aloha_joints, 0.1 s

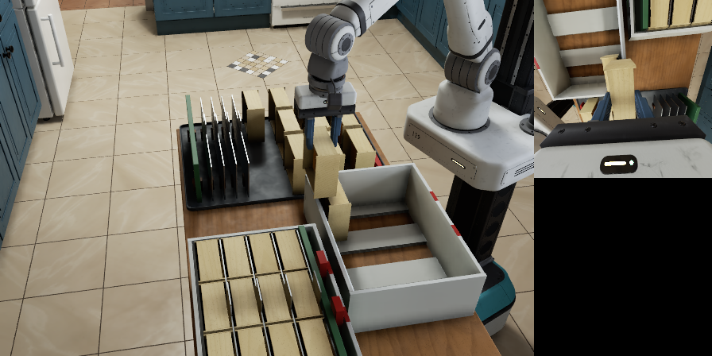R joints -11 27 82 -1 71 -56, 628 111 241, 0 -1 -100, 93 -38 0, 39. Torso joints 504. Base. Camera 1212 848 876, -41 -67 -62, -85 53 0
[-0.197, 0.478, 1.432, -0.010, 1.233, -0.985, 0.36, 0.504, 0.000, 0.000, 0.000]

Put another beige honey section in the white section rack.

[-0.280, 0.526, 1.354, -0.006, 1.261, -0.904, 0.30, 0.504, 0.000, 0.000, 0.000]
